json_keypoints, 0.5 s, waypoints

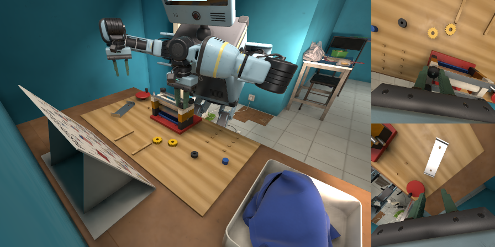R 399 -327 181, 0 0 -100, 77 -64 0, 39. L 469 73 146, 0 0 -100, -9 -100 0, 27. Base. Camera 1002 401 470, -72 -42 -55, -51 86 2
{"right": {"points": [398.7, -327.3, 300.7, 376.3, -308.1, 180.7, 421.7, -345.8, 180.7]}, "left": {"points": [468.8, 72.8, 265.8, 466.5, 50.2, 145.7, 470.8, 96.6, 145.9]}, "base": [0.0, 0.0, 0.000]}

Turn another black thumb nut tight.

{"right": {"points": [398.7, -327.3, 300.8, 376.3, -308.1, 180.8, 421.7, -345.8, 180.8]}, "left": {"points": [468.7, 72.6, 266.0, 461.0, 57.2, 146.0, 476.5, 89.2, 146.1]}, "base": [-0.2, 0.0, 0.000]}
